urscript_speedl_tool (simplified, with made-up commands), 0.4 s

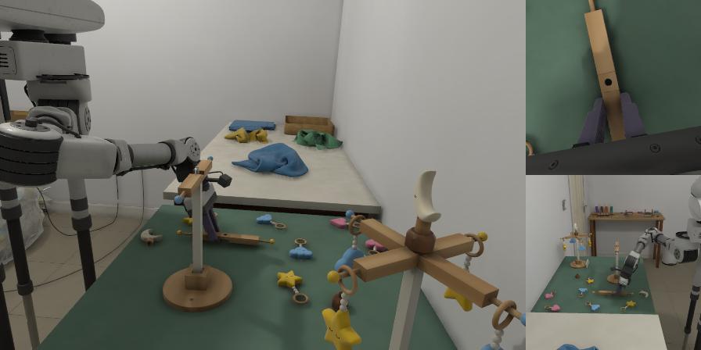R -107 430 839, 34 94 -5, -11 -1 -99, 21. Base. Camera 456, 1 30 95, 100 -5 0

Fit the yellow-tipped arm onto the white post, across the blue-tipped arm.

speedl(in_tool([0.042, -0.023, -0.223, 0.03, -0.03, 0.01]), a=5)
rq_move(255)
set_base([0.000, 0.000, 0.000])
